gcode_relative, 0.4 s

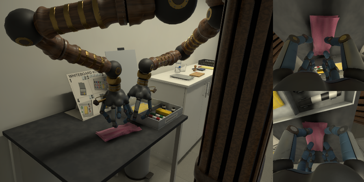R 411 -60 90, 8 13 -99, -51 85 7, 62, tips 0 -41 179, 41 0 179, 0 41 179, -41 0 179. L 440 60 89, 1 -16 -99, 86 50 -7, 62, tips 0 41 179, 41 0 179, 0 -41 179, -40 0 179. Base. Camera -204 799 560, 56 -78 -30, -80 -60 6

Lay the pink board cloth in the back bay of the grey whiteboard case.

T1 G91 G1 X-8.7 Y27.4 Z-30.9 A0.7 B-0.1 C-0.8 S61.8
T2 G91 G1 X-7.8 Y24.2 Z-30.6 A-0.6 B0.0 C-0.8 S62.1
